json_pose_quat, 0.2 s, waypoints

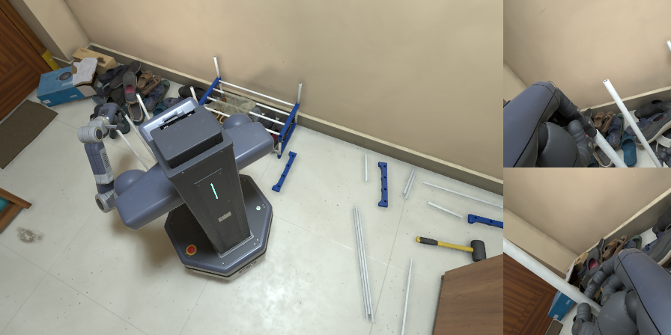R 606 59 294, 70 71 6, 72 -70 -1, 0, tips 19 34 106, 19 54 108, 7 45 63, -10 42 56, -22 41 51. L 533 140 565, 34 -31 -88, -77 45 -46, 0, tips 21 -44 80, 17 -53 126, 6 -43 74, -10 -41 66, -22 -38 60. Base. Camera -518 56 1586, 43 -22 -88, -54 -84 -5
{"right": {"position": [0.606, 0.059, 0.294], "rotation": [0.285, -0.632, -0.263, -0.671], "gripper": 0.000, "thumb": [0.019, 0.034, 0.106], "index": [0.019, 0.054, 0.108], "middle": [0.007, 0.045, 0.063], "ring": [-0.010, 0.042, 0.056], "little": [-0.022, 0.041, 0.051]}, "left": {"position": [0.533, 0.140, 0.565], "rotation": [0.076, -0.473, 0.848, -0.228], "gripper": 0.000, "thumb": [0.021, -0.044, 0.080], "index": [0.017, -0.053, 0.126], "middle": [0.006, -0.043, 0.074], "ring": [-0.010, -0.041, 0.066], "little": [-0.022, -0.038, 0.060]}, "base": [0.000, 0.000, 0.000]}

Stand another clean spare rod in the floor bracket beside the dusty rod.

{"right": {"position": [0.607, 0.060, 0.291], "rotation": [0.282, -0.632, -0.267, -0.671], "thumb": [0.017, 0.051, 0.096], "index": [0.024, 0.033, 0.092], "ring": [-0.011, 0.043, 0.056]}, "left": {"position": [0.533, 0.140, 0.551], "rotation": [0.070, -0.474, 0.850, -0.220], "index": [0.017, -0.049, 0.125], "middle": [0.006, -0.043, 0.075], "little": [-0.021, -0.039, 0.060]}}
